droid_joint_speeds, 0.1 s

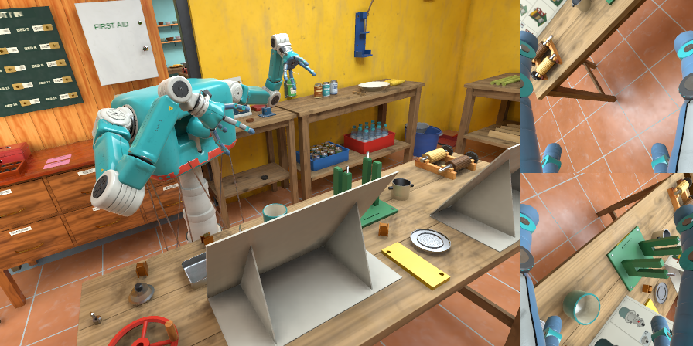R joints 59 41 -19 129 83 -88 94, 386 -77 1098, 26 69 -68, 97 -22 14, 126, tips 0 -73 123, 72 0 123, 0 72 123, -72 0 123. L joints -4 69 70 123 -72 106 -87, 280 479 1159, 66 -33 -67, -43 -90 1, 126, tips 0 73 123, 73 0 123, 0 -73 123, -73 0 123. Torso joints 409. Base. Camera 980 -694 1358, -58 69 -43, 79 60 -11

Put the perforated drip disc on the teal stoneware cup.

[0.00, 0.00, 0.01, 0.02, 0.00, 0.00, 0.02, 0.00, 0.000, 0.000, 0.000, 0.000, 0.000, 0.000, 0.000, 0.000, 0.000, 0.000, 0.000, 0.000, 0.00, -0.01, 0.02, 0.01, 0.01, 0.01, 0.01, 0.00, 0.000, 0.000, 0.000, 0.000, 0.000, 0.000, 0.000, 0.000, 0.000, 0.000, 0.000, 0.000, 0.000, 0.287, 0.000, 0.00]
